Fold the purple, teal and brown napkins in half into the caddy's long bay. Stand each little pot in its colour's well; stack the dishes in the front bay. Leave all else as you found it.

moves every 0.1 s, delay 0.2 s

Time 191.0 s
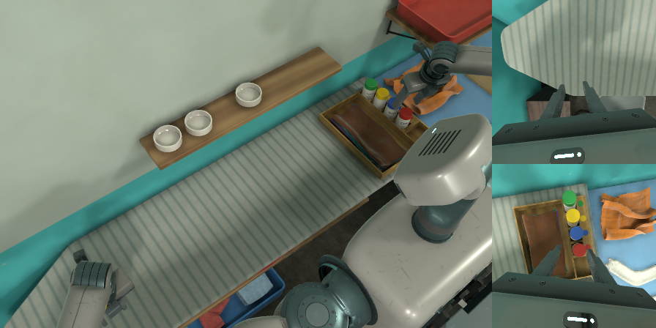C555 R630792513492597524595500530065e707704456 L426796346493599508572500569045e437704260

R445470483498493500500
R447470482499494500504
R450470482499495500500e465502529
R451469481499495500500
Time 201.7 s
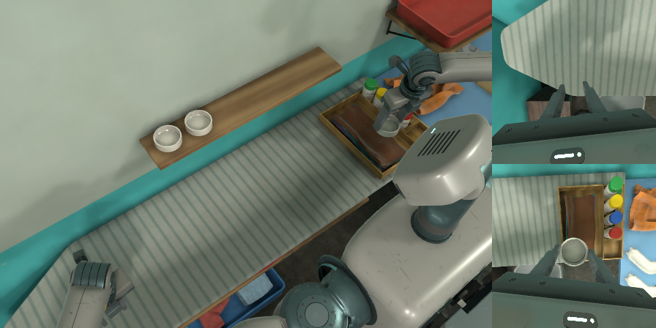C555 R612784485493599515591500541071e699707463 L426796346493599508572500569045e437704259

R543521515500503500500
R542521516
R540522517501502500500
R539523518
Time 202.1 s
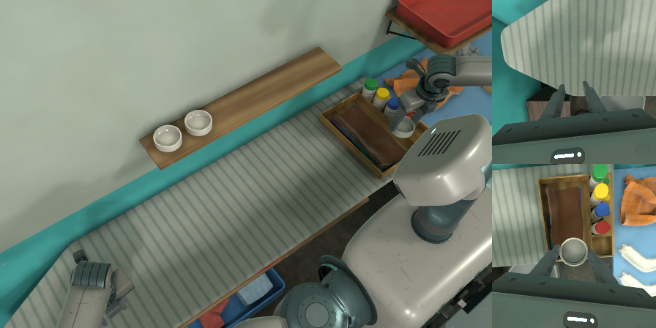C555 R626791490493599515592501538071e708704454 L426796346493599508572500569045e437704259

R537524519501501499500
R533524519
R529525519
R525524516
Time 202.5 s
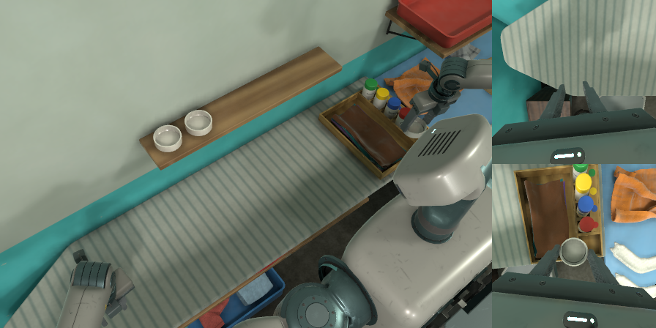C555 R638799496493599516593500537071e712701448 L426796346493599508572500569045e437704259

R521523514
R517519511
R513516509
R509510506
